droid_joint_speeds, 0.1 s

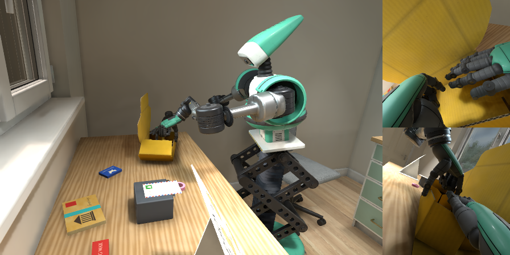R joints 55 44 -59 75 139 -57 -80, 532 -94 13, -7 62 -78, 27 77 58, 28, tips 55 104 74, 26 141 100, 4 153 102, -17 145 98, -40 125 83. L joints 89 23 -91 107 38 -92 96, 518 -3 67, 7 1 -100, -98 -21 -7, 57, tips 15 2 124, 15 -96 125, 6 -43 75, -10 -40 66, -21 -39 60. Torso joints 196. Base. Camera 413 1108 495, -1 -95 -31, -100 0 5

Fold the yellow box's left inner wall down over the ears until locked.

[0.00, 0.00, 0.00, 0.00, 0.00, 0.00, 0.00, 0.70, 0.000, 0.000, 0.000, 0.000, 0.000, 0.000, 0.000, 0.000, 0.000, 0.000, 0.000, 0.000, -0.003, 0.009, -0.009, 0.00, 0.00, 0.00, 0.00, 0.00, 0.00, 0.00, 0.44, 0.000, 0.000, 0.000, 0.000, 0.000, 0.000, 0.000, 0.000, 0.000, 0.000, 0.000, 0.000, 0.000, 0.000, 0.000, 0.000, 0.000, 0.000, 0.00]
